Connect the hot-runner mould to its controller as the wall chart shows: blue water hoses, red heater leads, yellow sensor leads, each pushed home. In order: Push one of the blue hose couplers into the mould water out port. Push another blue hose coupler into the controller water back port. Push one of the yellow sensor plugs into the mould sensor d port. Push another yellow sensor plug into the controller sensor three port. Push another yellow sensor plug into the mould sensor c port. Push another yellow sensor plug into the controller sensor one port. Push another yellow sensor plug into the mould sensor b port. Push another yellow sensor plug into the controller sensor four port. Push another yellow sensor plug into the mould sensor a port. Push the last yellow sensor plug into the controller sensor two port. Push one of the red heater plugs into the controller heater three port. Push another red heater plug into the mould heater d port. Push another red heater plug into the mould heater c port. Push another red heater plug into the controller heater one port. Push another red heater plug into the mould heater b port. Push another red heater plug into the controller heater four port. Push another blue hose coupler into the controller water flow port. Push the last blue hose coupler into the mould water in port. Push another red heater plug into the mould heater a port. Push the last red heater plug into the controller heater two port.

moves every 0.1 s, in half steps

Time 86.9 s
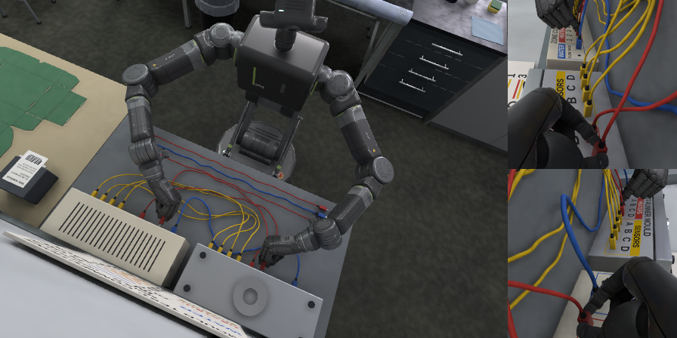C564 R449721303475570433592497462002t515534624i516559626m507545564r490542557l478541552e419695416 L531723267462569439591518464002t516465624i516441626m506456565r490458558l478459553e624699341

hold
R500498500i500494498 L500496500500504500500t501494498r500500501
R499496497t501506498 L498492499500508500500t501493498
Ri501494498 L496492498502510501500
R498496499 L496494498500508500500
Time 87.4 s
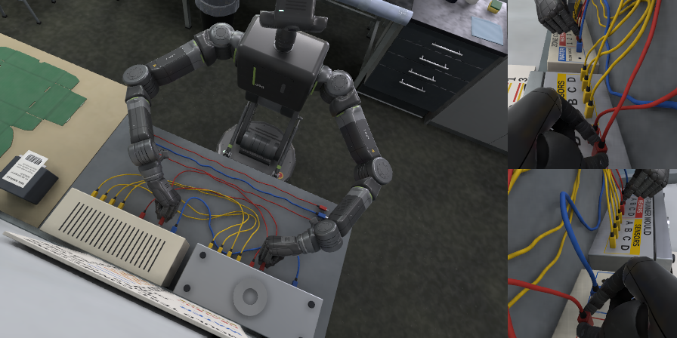C564 R449721303475570434592497462001t515534624i516558626m507544566r490542559l479541553e419695416 L530723267460569441590519460002t516465624i516441626m506456566r490458559l479460554e623699340

R497498496 L497496496
R495498491 L496496494500502500500
R494498488 L495496491
R494496488 L494496488
R496496494
